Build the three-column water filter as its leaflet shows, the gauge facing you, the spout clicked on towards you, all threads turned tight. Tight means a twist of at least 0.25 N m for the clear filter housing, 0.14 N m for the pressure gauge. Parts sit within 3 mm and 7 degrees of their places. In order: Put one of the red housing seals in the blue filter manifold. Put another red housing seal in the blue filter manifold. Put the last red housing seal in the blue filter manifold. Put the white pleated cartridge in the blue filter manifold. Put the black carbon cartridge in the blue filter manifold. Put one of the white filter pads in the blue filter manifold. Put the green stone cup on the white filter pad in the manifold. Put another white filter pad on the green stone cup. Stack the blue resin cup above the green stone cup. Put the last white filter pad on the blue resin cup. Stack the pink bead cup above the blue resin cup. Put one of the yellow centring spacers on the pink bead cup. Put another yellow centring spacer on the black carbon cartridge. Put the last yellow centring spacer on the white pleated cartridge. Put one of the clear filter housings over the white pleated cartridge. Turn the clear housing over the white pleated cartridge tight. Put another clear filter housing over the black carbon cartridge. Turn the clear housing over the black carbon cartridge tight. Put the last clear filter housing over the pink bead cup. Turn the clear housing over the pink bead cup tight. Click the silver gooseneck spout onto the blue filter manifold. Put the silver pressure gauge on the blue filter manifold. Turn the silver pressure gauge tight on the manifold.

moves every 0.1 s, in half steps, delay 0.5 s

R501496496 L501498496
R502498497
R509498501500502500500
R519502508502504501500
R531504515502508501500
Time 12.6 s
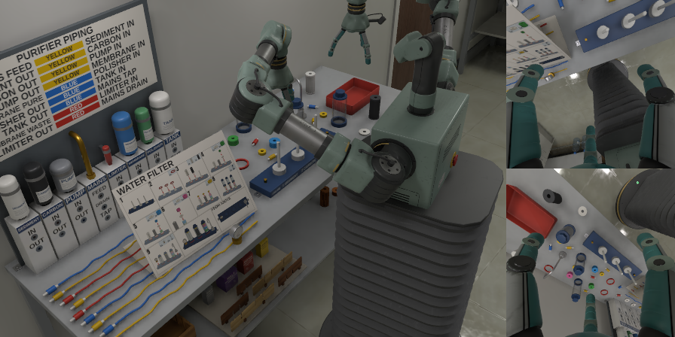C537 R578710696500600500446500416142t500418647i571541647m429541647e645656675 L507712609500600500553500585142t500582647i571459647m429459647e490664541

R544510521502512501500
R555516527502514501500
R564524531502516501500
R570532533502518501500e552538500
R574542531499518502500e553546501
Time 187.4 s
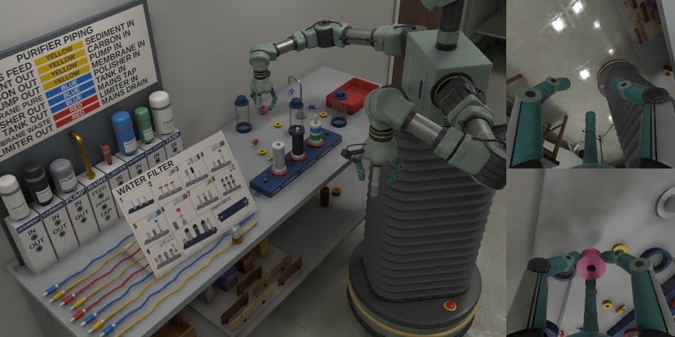C537 R494780729500600500568500426037t500474646i523513646m477513646e560712752 L567723527499600500430500572069t500543647i537479647m463479647e627689497

R577454408
R587458413
R594460419
R603464429
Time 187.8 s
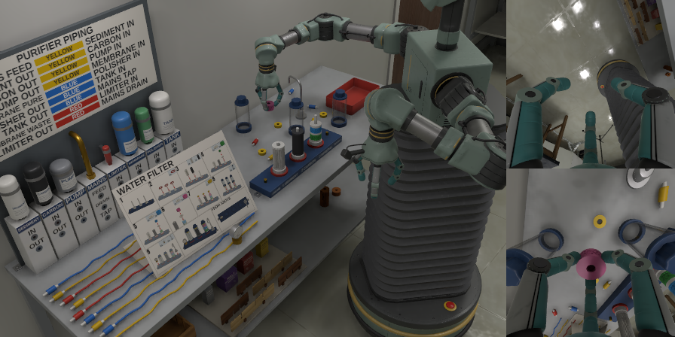C537 R500769714500600501568501426037t500474646i523513646m477513646e560707752 L567723527500600500430500572069t500543647i537479647m463479647e627689497

R606466436
R605472447
R596482459
R573496472
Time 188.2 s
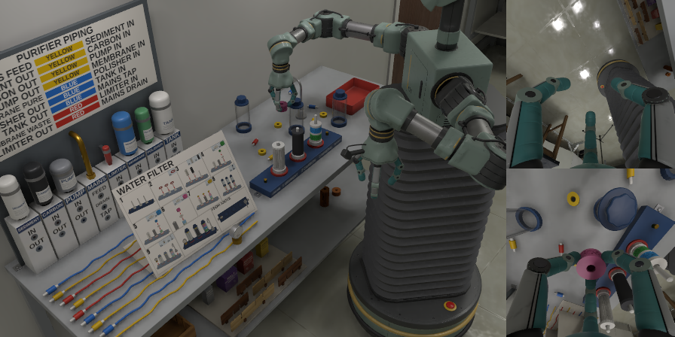C537 R514760696499600501568501426037t500474646i523513646m477513646e559704751 L567723527500600500430500572069t500543647i537479647m463479647e627689497

R549506484
R525506494
hold
R503500501
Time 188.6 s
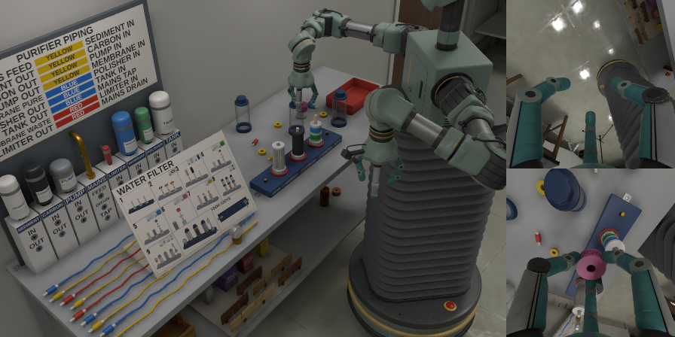C537 R534754683499600501568501426037t500474646i523513646m477513646e557703749 L567723527500600500430499572069t500543647i537479647m463479647e627689497

hold
hold
hold
hold
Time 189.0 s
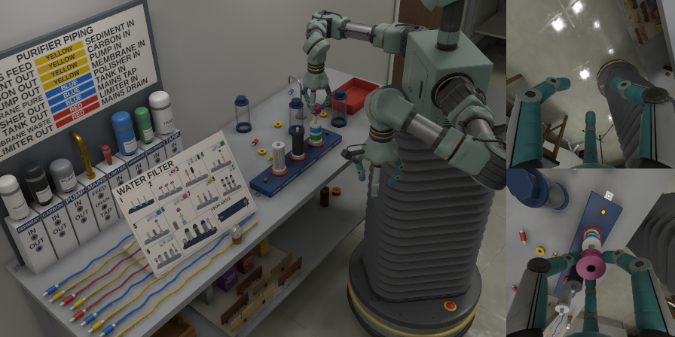C537 R543755680500600501568501426037t500474646i523513646m477513646e557704748 L567723527500600500430499572069t500543647i537479647m463479647e627689497

R503510503
R504522505
R504530505
R501530504
R503536501
R503542501
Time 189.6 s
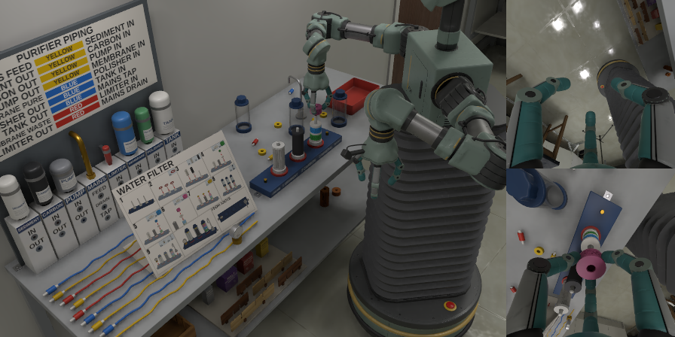C537 R543755680500600501568500426037t500474646i523513646m477513646e557705748 L567723527499600500430499572069t500543647i537479647m463479647e627689497

R503538501
R503528503t500505498i494496497m506497498
R503514503
hold
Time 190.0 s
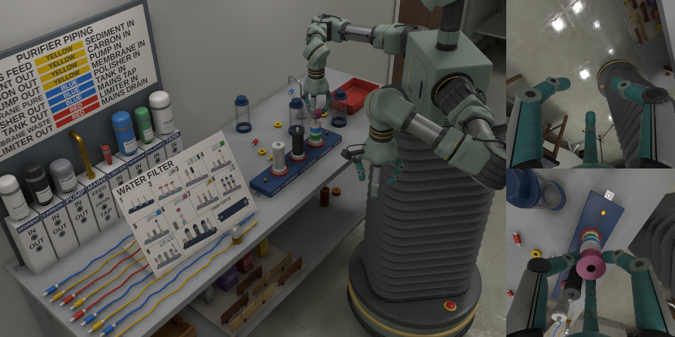C537 R543762680500600501568500426037t500474646i523513646m477513646e557708748 L567723527499600500430499572069t500543647i537479647m463479647e627689497

hold
Rt500504499i495497499m505498499
Rt500501500i498499500m502499500
Rt500499500i501500500m499500500
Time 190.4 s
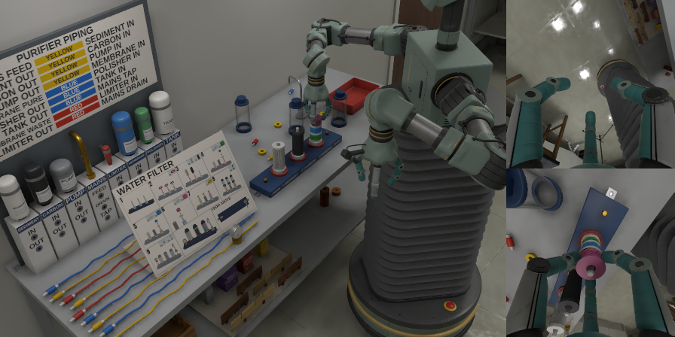C537 R543768680500600501568500426038t500474646i524513646m476514646e558712748 L567723527500600500430499572069t500543647i537479647m463479647e627689497

Rt500498500i502501500m498501500
Rt500497500i503502500m497502500
Rt500496500i504502500m497502500
Rt500494500i504503500m495503500
Ri503502500m497502500
Ri502502500
Rm499501500
Rt500499500
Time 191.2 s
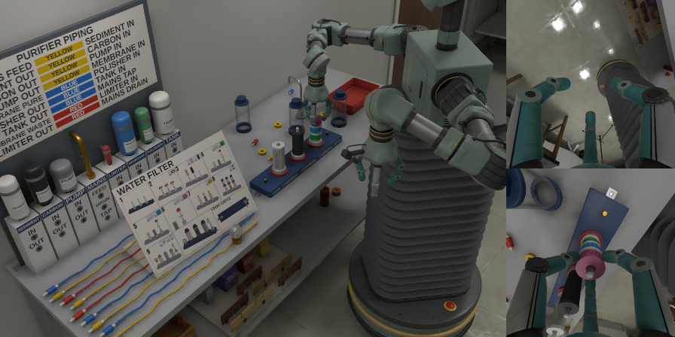C537 R543768680500600501568500426043t500471646i526515646m474515646e558712748 L567723527499600500430499572069t500543647i537479647m463479647e627689497

R501496502i501500500
R501492502
R503474501
R503456503
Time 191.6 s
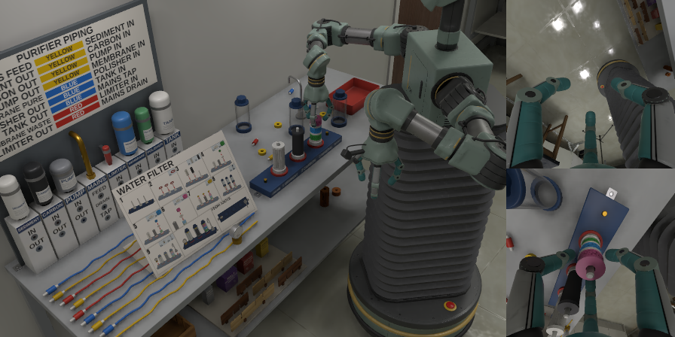C537 R543768680500600501568500426053t500465646i530518646m470517646e558712748 L567723527500600500430499572069t500543647i537479647m463479647e627689497

R503436510
R507430523500502500500
R512436549
R519452580500504500500
R526472607500504500500
R530488625500506500500
